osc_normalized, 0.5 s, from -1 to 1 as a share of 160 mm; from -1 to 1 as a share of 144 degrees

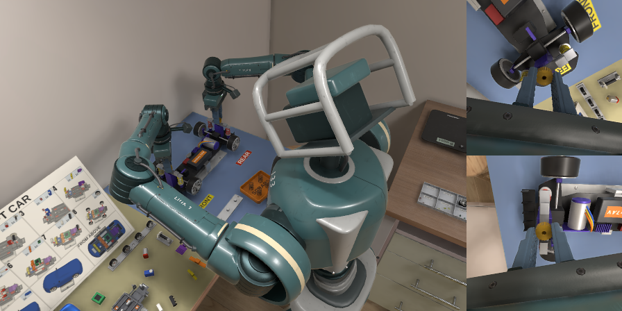R 560 -264 137, -1 -1 -100, -33 94 0, 22. L 539 22 136, 0 -1 -100, -72 70 -1, 22. Base. Camera -125 494 938, 45 -55 -70, -80 -60 -4

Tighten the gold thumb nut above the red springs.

[-0.001, 0.000, 0.000, -0.004, -0.005, -0.425, 0.99, 0.000, 0.000, 0.000, -0.001, -0.001, -0.448, 0.99, 0.000, 0.000, 0.000]
